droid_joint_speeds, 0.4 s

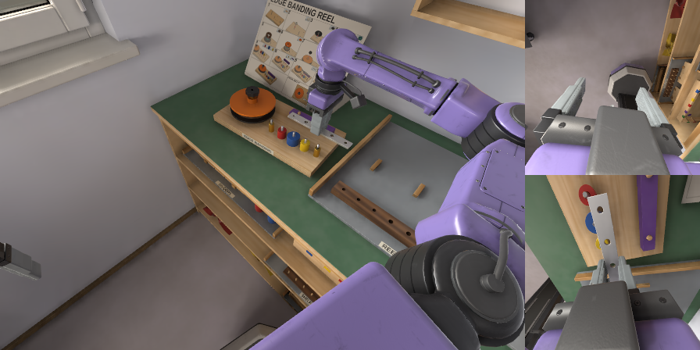R joints 101 78 83 95 -49 -115 38, 486 -450 916, 0 0 -100, 30 -95 0, 23. L joints 165 -12 -11 120 35 -57 -5, 428 276 950, 0 0 -100, 0 -100 0, 94. Torso joints 674. Base. Head -31 52. Camera 114 -39 1382, 52 -32 -79, -52 -85 0

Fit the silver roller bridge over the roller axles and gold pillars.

[-0.08, -0.35, -0.07, -0.29, -0.08, 0.21, -0.09, 1.00, 0.01, 0.00, 0.00, 0.01, 0.00, 0.00, 0.00, 0.00, 0.000, 0.000, 0.000, 0.000, 0.00, 0.00]
